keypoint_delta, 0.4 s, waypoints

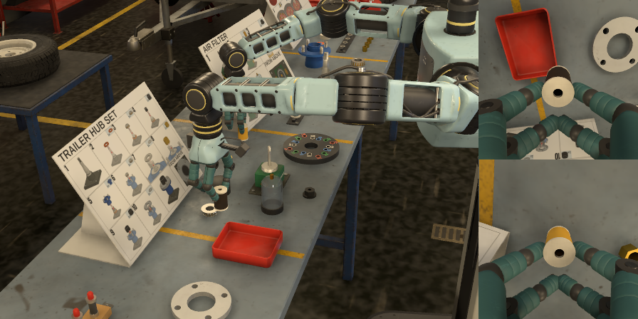R -43 840 1673, 0 100 0, -11 0 -99, 22, tips 19 -18 130, 19 20 130, -19 5 125, -19 -5 125. L -87 713 1127, 0 100 0, -49 0 -87, 22, tips 18 19 130, 19 -20 131, -19 -5 125, -19 5 125. Base. Camera 904, -2 50 87, 100 4 0

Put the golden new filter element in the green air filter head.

R508404472491500485507500514t500524489i500463480m500481488r500519488 L500500500508499513494499487t500475489i500538478m500519487r500481487 B500500500
